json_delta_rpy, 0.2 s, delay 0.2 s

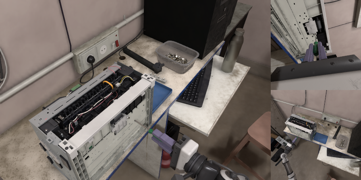R 729 148 947, 99 -12 -1, 1 -6 100, 15. Camera 543 493 1521, 44 -57 -70, -80 -60 -1

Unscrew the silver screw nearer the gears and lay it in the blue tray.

{"arm": {"position": {"x": 9.2, "y": 2.0, "z": -0.1}, "rotation": {"roll": -2.7, "pitch": -0.1, "yaw": 1.0}, "grip": 0.00}}
